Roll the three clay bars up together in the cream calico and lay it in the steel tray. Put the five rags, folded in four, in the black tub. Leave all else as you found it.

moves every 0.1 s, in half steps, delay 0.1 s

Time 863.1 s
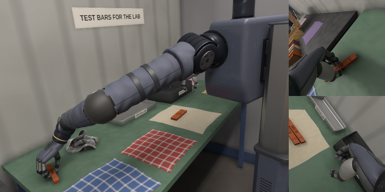C518 R569604592500600500402500520036t515521624i521572626m504572626r488573622l472575609e658566545 L397626425500600500585500552015t516468625i521437625m503439625r487441622l472442609e469546383

L501490502
L504480502500502500500r501502499
L504470502
L504468502500504500500
L505466504500504500500
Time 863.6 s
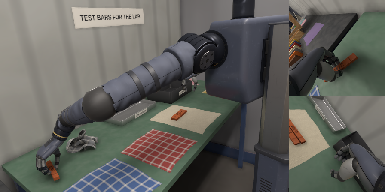C518 R569604592500600500402500520036t515521624i521572626m504572626r488573622l472575609e658566545 L397621425500600500586500551015t516468625i521437625m503439625r488440622l472442609e469543381

L509468506500504500500
L516468508500506500500
L525470514500510500500
L538470521500514500500t498481494m501507497r500502499
L550470530502518499500
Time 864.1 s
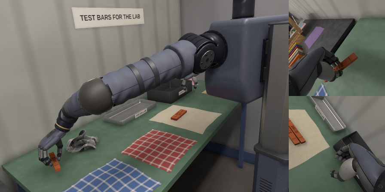C518 R569604592500600500402500520036t515521624i521572626m504572626r488573622l472575609e658566545 L402613428499600500589501545015t516468625i521437625m503439625r488440622l472442609e469537378

L560470537502520499500
L567472542499522498500
L572476546499524498500
L572478549500524500500
L569484548500522500500
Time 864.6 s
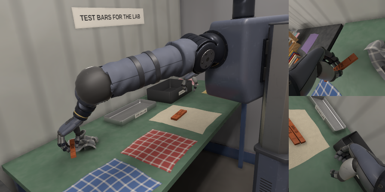C518 R569604592500600500402500520036t515521624i521572626m504572626r488573622l472575609e658566545 L419606439500600500597501526015t515468625i521438625m504439625r488440622l472442609e469529374

L565490546502522499500
L560496547500520497500
L557500550499518498500
L556500551502518499500
L556500551502520499500
